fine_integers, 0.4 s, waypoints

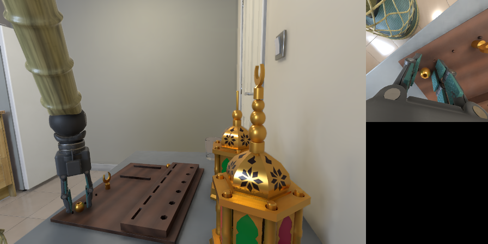R 483 -101 35, 0 0 -100, 98 21 0, 37. Base. Camera 638 -674 334, 27 95 -16, 96 -28 -3
48274,-10099,3509,19702,24433,-28,3691,0,0,0

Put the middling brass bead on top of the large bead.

48284,-10135,3492,19597,24521,-25,1890,20,1,2
